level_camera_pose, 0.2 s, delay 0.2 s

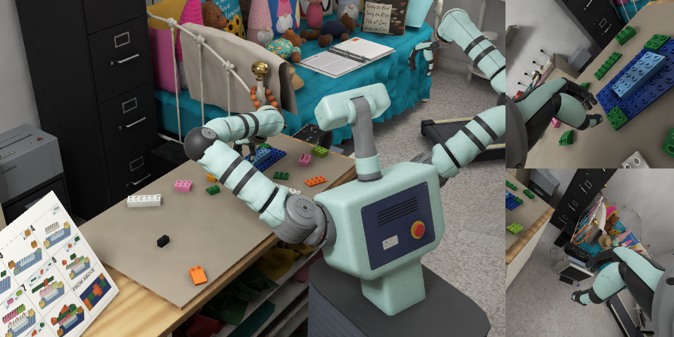R 523 793 1863, 0 100 0, -54 0 84, 50, tips 13 8 104, 20 70 105, 5 71 105. L -29 1025 1697, 0 100 0, 81 0 -58, 18, tips 13 -24 104, 20 -55 105, 5 -55 105. Base. Camera 1092, 0 53 85, 100 1 0
R631698716500600500446500584050t500500500i500500500m500500500 L493756674500600500581500442018t500500500i500500500m500500500 B500500500

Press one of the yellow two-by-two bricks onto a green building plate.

Rm500501500 L482756672500600500583500445050t500516500i500484500m500484500
